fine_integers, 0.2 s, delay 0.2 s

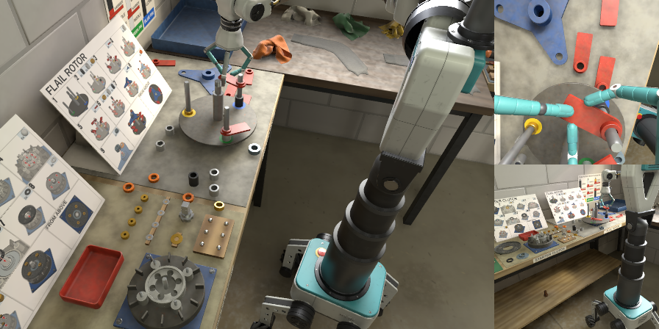R 564 -195 902, 6 0 -100, -98 17 -6, 25, tips 0 -11 159, 22 5 165, -22 5 165. Base. Camera 112 736 1624, 24 -64 -73, -91 -41 5
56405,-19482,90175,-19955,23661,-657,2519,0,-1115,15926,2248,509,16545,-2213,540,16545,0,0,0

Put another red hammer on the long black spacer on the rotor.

56423,-19470,85898,-19942,23649,-663,1032,0,-1082,15922,523,239,15750,-454,217,15703,-6,-8,0
